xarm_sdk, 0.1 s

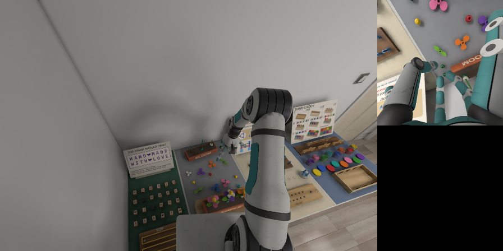R 594 -109 159, 0 0 -100, 91 42 0, 26, tips 0 -21 146, 112 -36 129, 12 17 147, -12 17 146, -111 -36 130. Base. Camera 24 182 1009, 69 -4 -73, -5 -100 0
arm.set_servo_cartesian([594.3, -109.1, 159.3, -179.9, -0.2, 114.9])
arm.set_gripper_position(138)
arm.move_thumb(0.0, -20.9, 146.3)
arm.move_index(112.2, -36.4, 129.5)
arm.move_middle(12.2, 16.7, 146.7)
arm.move_ring(-12.0, 17.2, 146.3)
arm.move_little(-111.5, -36.3, 130.5)
base.move(0.0, 0.0, 0.0)

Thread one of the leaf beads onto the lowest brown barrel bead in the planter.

arm.set_servo_cartesian([594.6, -108.6, 143.4, -179.9, -0.2, 106.4])
arm.set_gripper_position(140)
arm.move_thumb(0.0, -20.6, 146.4)
arm.move_index(112.5, -36.6, 129.2)
arm.move_middle(11.9, 17.3, 147.0)
arm.move_ring(-12.1, 17.5, 146.5)
arm.move_little(-113.4, -37.0, 128.5)
